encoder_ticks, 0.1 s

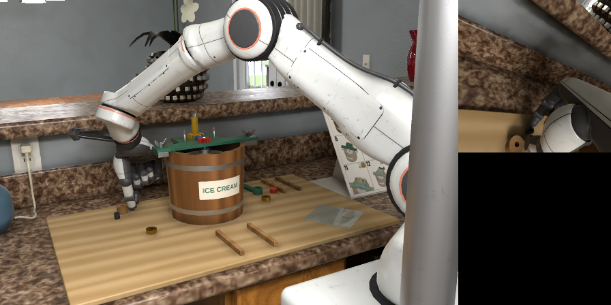R joints -27 48 71 -58 56 68, 784 259 34, 0 0 -100, 87 -49 0, 7, tips 22 46 177, 22 86 178, 9 62 106, -14 57 93, -30 55 84. Torso joints 572. Base. Camera -346 516 430, 88 -42 -24, -44 -90 -3
1740,2592,2852,1391,2680,2818,7,22,46,177,22,86,178,9,62,106,-14,57,93,-30,55,84,572,0,0,2048

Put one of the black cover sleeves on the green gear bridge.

1739,2592,2852,1390,2680,2819,0,22,52,177,22,82,179,9,62,106,-14,57,93,-29,55,84,572,0,0,2048
